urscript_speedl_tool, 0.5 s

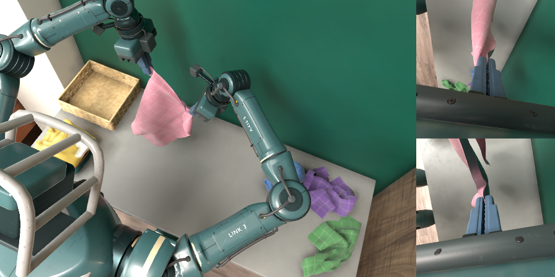R -2 830 549, -46 87 18, 38 0 93, 2. L -127 707 598, 19 98 -8, 39 0 92, 2. Base. Camera 1911, 4 88 48, 100 -5 0

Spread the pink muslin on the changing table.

speedl(in_tool([-0.005, 0.000, 0.001, 0.00, 0.00, 0.00]), a=5) # right
rq_move(214) # right
speedl(in_tool([0.000, 0.000, 0.000, 0.00, 0.00, 0.00]), a=5) # left
rq_move(255) # left
set_base([0.000, 0.000, 0.000])
